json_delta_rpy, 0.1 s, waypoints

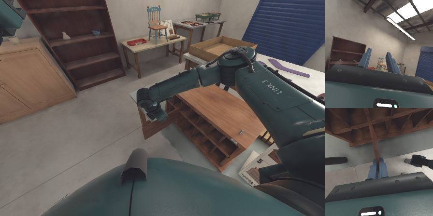R 460 -87 178, 18 -39 -91, -91 -42 0, 5. L 521 260 667, 89 -9 46, -10 -100 0, 42. Base. Head -11 47. Camera 108 -14 646, 67 -13 -73, -18 -98 0

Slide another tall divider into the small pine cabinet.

{"right": {"position": {"x": 0.5, "y": 0.2, "z": -36.3}, "rotation": {"roll": 0.2, "pitch": -0.2, "yaw": 0.1}, "grip": 0.00}, "left": {"position": {"x": -0.2, "y": -0.3, "z": 0.1}, "rotation": {"roll": -0.1, "pitch": 0.0, "yaw": -0.2}}, "base": {"forward": -0.2, "left": -0.1, "turn_left": 0.0}}
